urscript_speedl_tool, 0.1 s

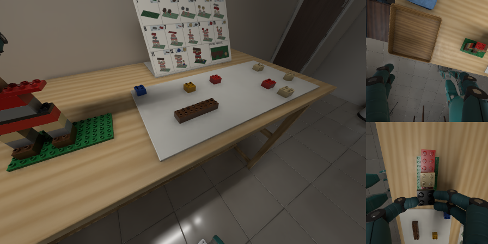R -277 59 182, 2 100 -2, -50 2 87, 25, tips 0 -23 129, 12 19 130, -12 19 130. L -522 -125 -72, 0 100 0, 78 0 63, 126, tips 0 75 145, 12 -74 147, -12 -74 147. Base. Head -39 46. Camera 999, 0 72 70, 100 0 0

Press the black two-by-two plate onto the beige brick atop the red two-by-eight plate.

speedl(in_tool([0.074, 0.002, 0.023, 0.00, 0.03, 0.25]), a=5) # right
rq_move(233) # right
set_thumb([0.000, 0.000, 0.000]) # right
set_index([0.000, 0.000, 0.000]) # right
set_middle([0.000, 0.000, 0.000]) # right
speedl(in_tool([0.000, 0.000, 0.000, 0.00, 0.00, 0.00]), a=5) # left
rq_move(0) # left
set_thumb([0.000, 0.000, 0.000]) # left
set_index([0.000, 0.000, 0.000]) # left
set_middle([0.000, 0.000, 0.000]) # left
set_base([0.000, 0.000, 0.00])
set_head([0.00, 0.00])
